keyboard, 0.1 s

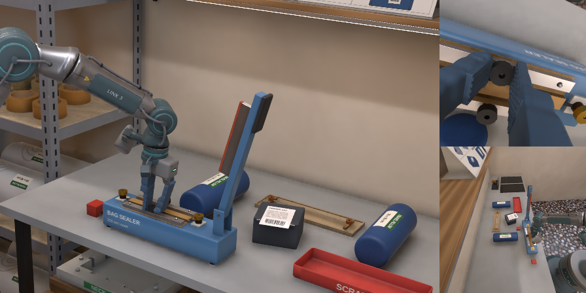R -150 758 1610, -10 99 6, -86 -12 49, 23. Base. Camera 854, 1 34 94, 100 -4 0

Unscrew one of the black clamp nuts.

> a1 s2 q12 x23
